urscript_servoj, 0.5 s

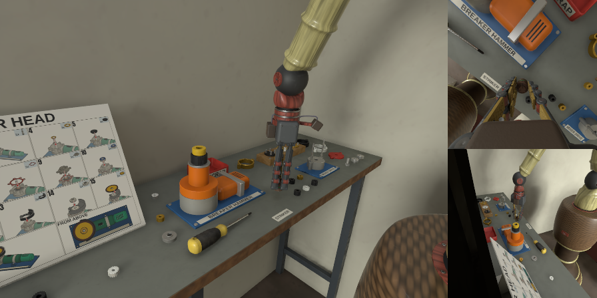R joints 34 13 38 99 1 30 -65, 443 -280 55, 0 0 -100, 50 -87 0, 26. Torso joints 262. Camera 212 401 411, 49 -80 -36, -85 -53 3
servoj([0.5996, 0.2264, 0.6562, 1.7305, 0.0106, 0.5231, -1.1311])
rq_move(204)
set_torso([0.262])

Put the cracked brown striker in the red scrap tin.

servoj([0.5693, 0.3025, 0.5459, 1.5695, 0.0076, 0.7209, -0.9103])
rq_move(228)
